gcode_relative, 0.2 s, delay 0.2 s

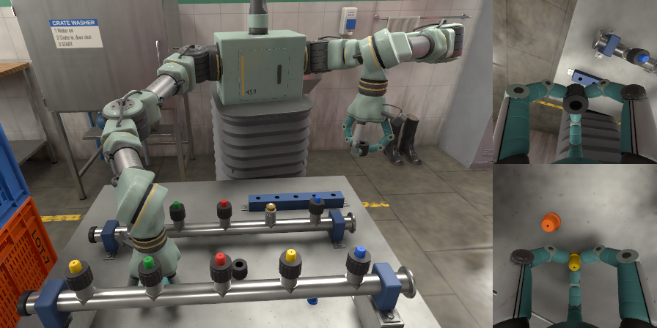R 631 -348 2, 0 0 -100, -29 96 0, 19, tips 0 -18 133, 15 9 132, -15 8 133. L 462 158 194, 0 0 -100, 67 -74 0, 29, tips 0 23 131, 19 -10 131, -20 -10 131. Base. Camera 1083 -261 549, -86 17 -49, 21 98 -1

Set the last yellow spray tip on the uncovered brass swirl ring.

T1 G91 G1 X-0.1 Y0.6 Z5.8 A0.0 B0.0 C0.0 S0.0
T1 M100 (thumb) 0.0 0.9 0.0
T1 M100 (index) -1.1 -1.0 0.0
T1 M100 (middle) 1.1 -0.5 0.0
T2 G91 G1 X0.0 Y0.0 Z0.0 A0.0 B0.0 C0.0 S14.0
